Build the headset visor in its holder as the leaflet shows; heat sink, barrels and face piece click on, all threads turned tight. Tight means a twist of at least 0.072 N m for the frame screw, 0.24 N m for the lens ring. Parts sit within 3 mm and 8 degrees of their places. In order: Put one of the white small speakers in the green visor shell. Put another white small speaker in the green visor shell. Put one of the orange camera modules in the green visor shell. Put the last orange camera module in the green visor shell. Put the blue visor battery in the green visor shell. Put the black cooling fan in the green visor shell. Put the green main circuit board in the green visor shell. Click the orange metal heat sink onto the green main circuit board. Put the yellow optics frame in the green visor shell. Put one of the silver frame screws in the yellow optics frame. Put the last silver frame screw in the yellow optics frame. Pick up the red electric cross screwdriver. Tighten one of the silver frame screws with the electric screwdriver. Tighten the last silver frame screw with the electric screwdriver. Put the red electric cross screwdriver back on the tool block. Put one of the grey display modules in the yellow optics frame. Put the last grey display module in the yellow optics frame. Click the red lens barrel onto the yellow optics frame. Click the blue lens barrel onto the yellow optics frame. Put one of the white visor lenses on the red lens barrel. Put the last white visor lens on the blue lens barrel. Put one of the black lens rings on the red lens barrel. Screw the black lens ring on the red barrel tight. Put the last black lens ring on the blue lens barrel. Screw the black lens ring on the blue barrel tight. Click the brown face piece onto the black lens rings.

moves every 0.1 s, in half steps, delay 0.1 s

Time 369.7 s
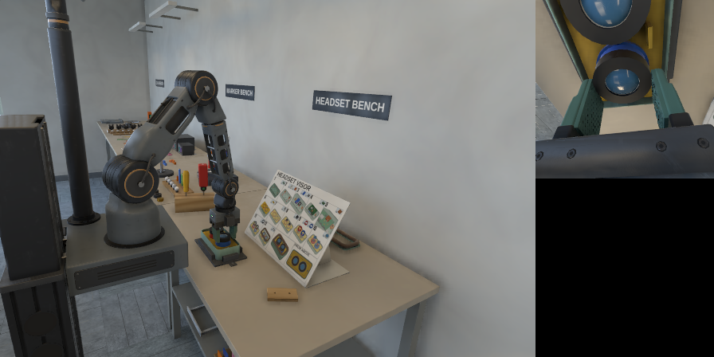C517 R469639505500600501592500540053e450508485

R497500499500522500500
hold
hold
R499500498500502500510
R499500498500502500503
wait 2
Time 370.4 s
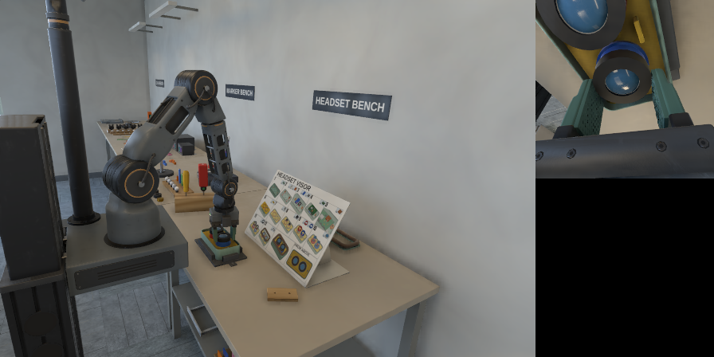C517 R468639504500600501595500532056e449508485

hold
R501500502
hold
hold
R500476500
R500450500
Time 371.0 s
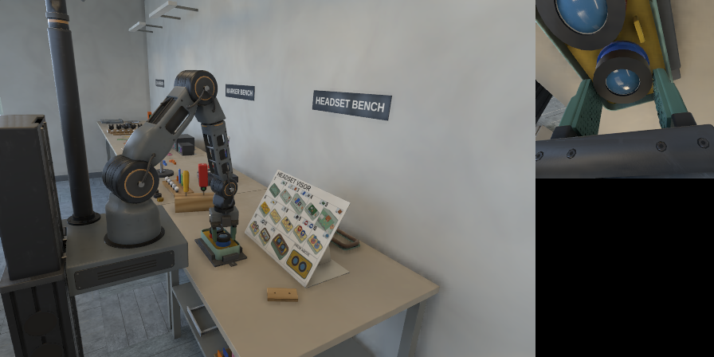C517 R468637505500600501595500531056e448507484

R499426498
R499410498
R499404498
R500408500
R502428499
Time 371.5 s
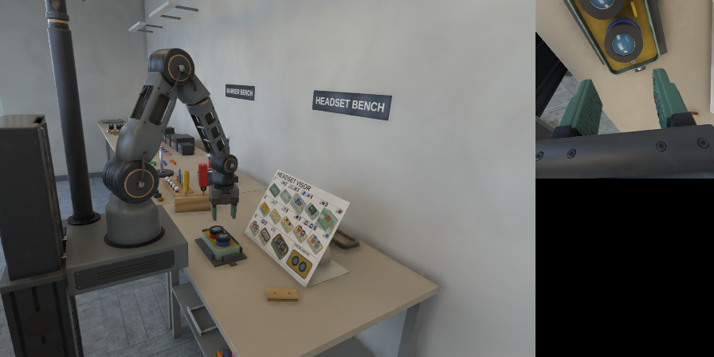C517 R468613504500600502595499531056e433494469

R502452499
R500476500
hold
R500500500
hold
B501500500
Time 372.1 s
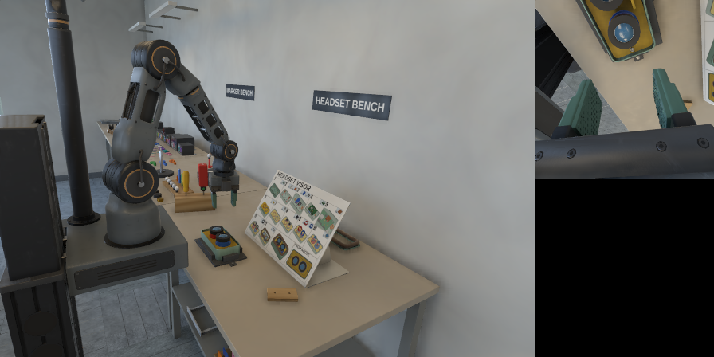C517 R468607504500600501595500531056e428492465

B508500500
B520500500
B534500500
B546500499
B554500499
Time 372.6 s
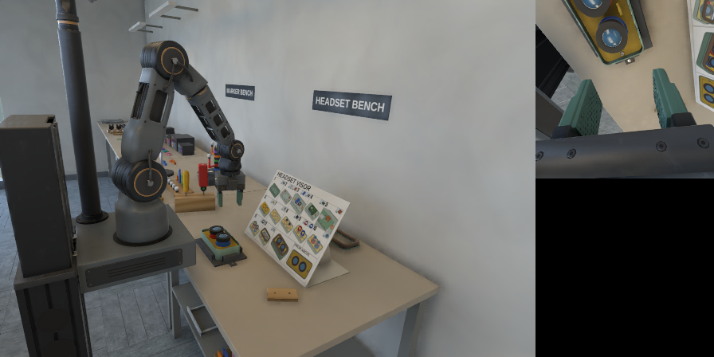C517 R477606510500600501595499531056e440492472

B558500499
B559500499
B556500500
B549500500
B538500500
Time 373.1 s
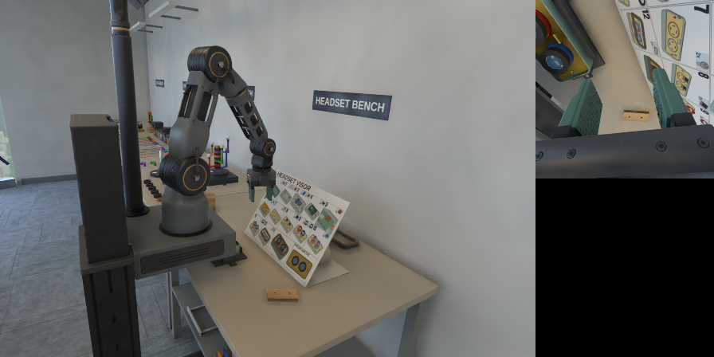C517 R505607526500600501595500531056e467492487

B525500500
B510500500
hold
hold
hold
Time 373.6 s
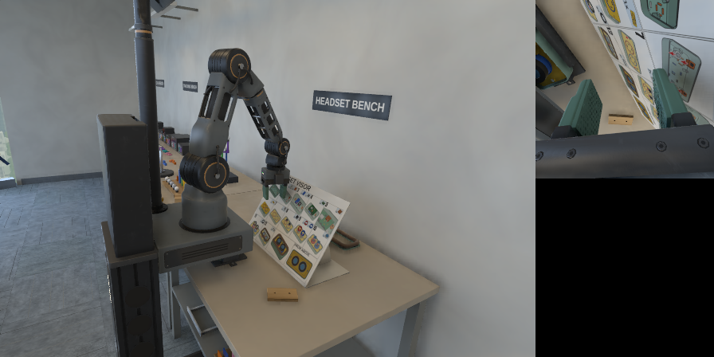C517 R512606530500600501595500531056e472492490

R503500501
hold
hold
hold
R500470500
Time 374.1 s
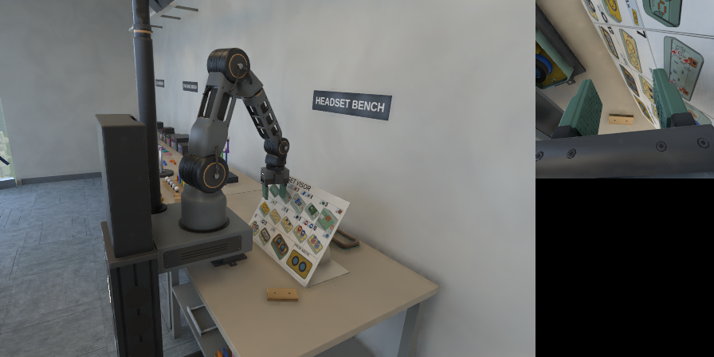C517 R512607530500600501595500531056e472492490

R502438499
R510410502
R525396510500498500538
R556410525500494500500
R586434537498492501500
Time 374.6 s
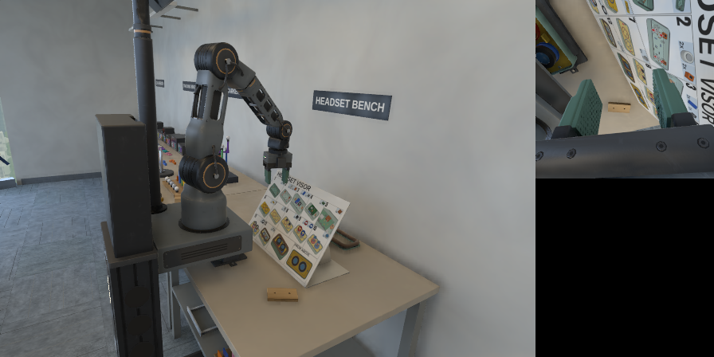C517 R516586532500600502595499532056e465490482

R605464544498492501500
R613484544500490500500
R617506533500490500500
R619524524500490500500
R614544508500490500500
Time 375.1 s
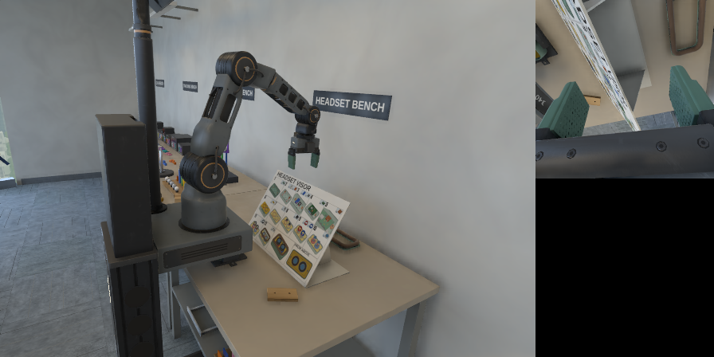C517 R545580542499600501591500541094e486498496

R607560492499490498500
R600572477501492497500
R593580472502492499500
R587586468500492500500
R581586471499492498500
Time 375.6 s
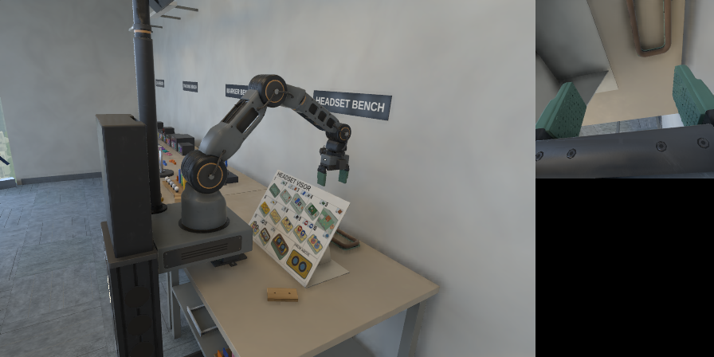C517 R573597538499600501588501548094e507514501

R568588475
R551588481501496497500
R532584489
R519580493500498500500
R507574497
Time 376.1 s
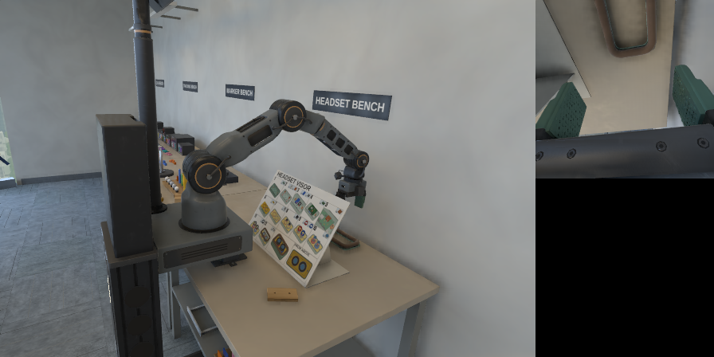C517 R587618533499600501585500552094e519528502

R502568499
R500558500
R500548500
R500528500
hold
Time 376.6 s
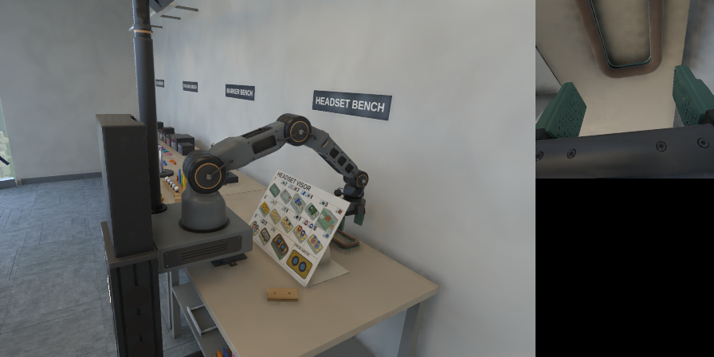C517 R588636532499600500585501552094e523538504

hold
hold
hold
R492514517
R483530534
R478540543500502500500
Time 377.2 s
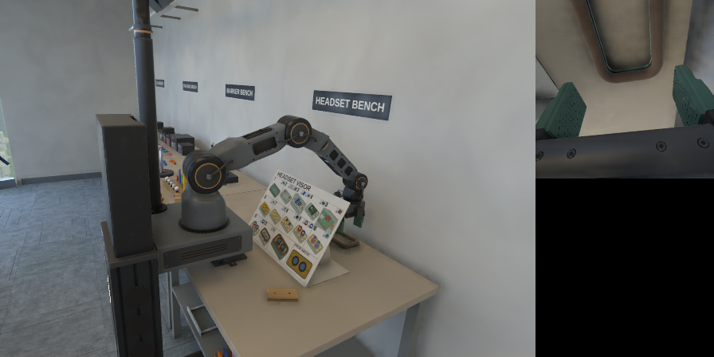C517 R587639535499600501585500552094e524541506

R481540544
R483542534
R488544526
R495542513
R497536504
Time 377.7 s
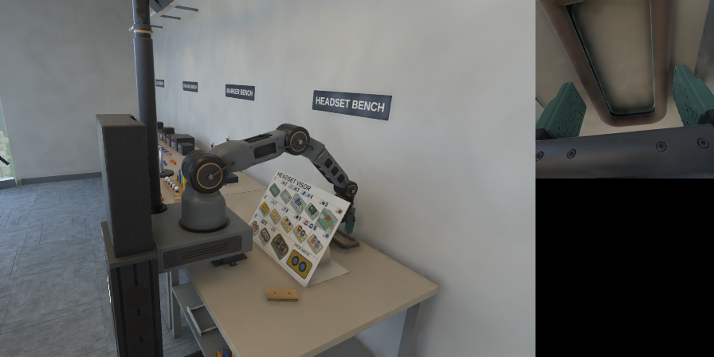C517 R582651544499600500586500552094e524549512

R500520500
hold
hold
hold
R500498500500502500460
R500500500500502500460
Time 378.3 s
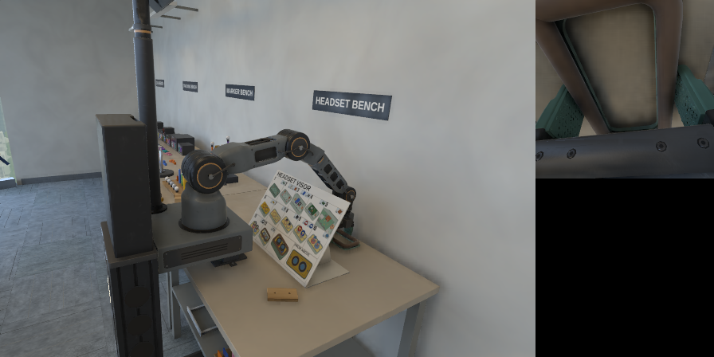C517 R582654544499600501586500551094e524551512

R500500500500500500460
hold
hold
R500500500500500500490
R500500500500500500490
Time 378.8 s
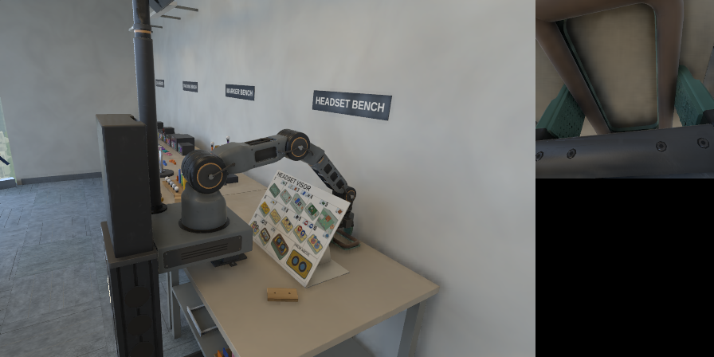C517 R582654544499600501586500551091e524551512

R500500500500500500490
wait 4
R500472500
R500442500
R499414498
R499398498500500500500
R500390500
